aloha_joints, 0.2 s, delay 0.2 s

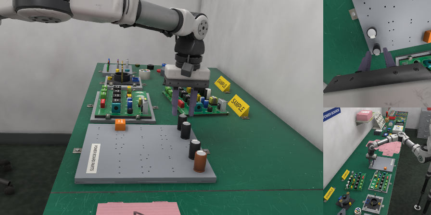R joints 50 102 -100 91 -77 80 -51, 792 -52 55, -1 1 -100, -100 0 1, 34. Torso joints 548. Base. Camera 620 -818 342, 14 93 -34, 99 -12 7
[0.871, 1.784, -1.750, 1.583, -1.349, 1.394, -0.899, 0.31, 0.548, 0.000, 0.000, 0.000]

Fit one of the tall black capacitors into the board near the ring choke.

[0.865, 1.770, -1.764, 1.580, -1.365, 1.379, -0.896, 0.31, 0.548, 0.000, 0.000, 0.000]
